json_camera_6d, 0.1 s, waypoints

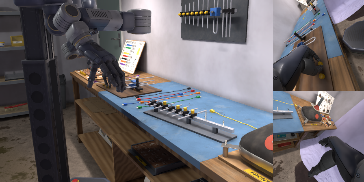R -95 -17 845, 3 97 25, 91 8 -41, 96, tips 15 -12 123, 21 106 124, 4 106 125, -13 107 122, -28 104 102. L -196 -34 1908, 6 98 21, -68 -11 73, 1, tips 15 -36 124, 16 -61 125, 7 -43 72, -10 -40 64, -21 -39 58. Base. Camera 452, -4 -97 -24
{"right": {"position": [-0.095, -0.017, 0.845], "rotation": [0.419, -0.238, 0.876, 0.907, 0.076, -0.413], "gripper": 0.096, "thumb": [0.015, -0.012, 0.123], "index": [0.021, 0.106, 0.124], "middle": [0.004, 0.106, 0.125], "ring": [-0.013, 0.107, 0.122], "little": [-0.028, 0.104, 0.102]}, "left": {"position": [-0.196, -0.034, 1.908], "rotation": [-0.733, 0.187, -0.654, -0.678, -0.114, 0.726], "gripper": 0.001, "thumb": [0.015, -0.036, 0.124], "index": [0.016, -0.061, 0.125], "middle": [0.007, -0.043, 0.072], "ring": [-0.010, -0.040, 0.064], "little": [-0.021, -0.039, 0.058]}, "base": [0.000, 0.000, 0.000]}

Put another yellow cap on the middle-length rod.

{"right": {"position": [-0.095, -0.016, 0.845], "rotation": [0.419, -0.239, 0.876, 0.907, 0.076, -0.413], "gripper": 0.096, "thumb": [0.015, -0.012, 0.123], "index": [0.021, 0.106, 0.124], "middle": [0.004, 0.106, 0.125], "ring": [-0.013, 0.107, 0.122], "little": [-0.028, 0.104, 0.102]}, "left": {"position": [-0.196, -0.036, 1.907], "rotation": [-0.735, 0.180, -0.653, -0.675, -0.112, 0.729], "gripper": 0.000, "thumb": [0.016, -0.046, 0.121], "index": [0.017, -0.051, 0.122], "middle": [0.007, -0.043, 0.072], "ring": [-0.010, -0.040, 0.064], "little": [-0.021, -0.039, 0.057]}, "base": [0.000, 0.000, 0.000]}
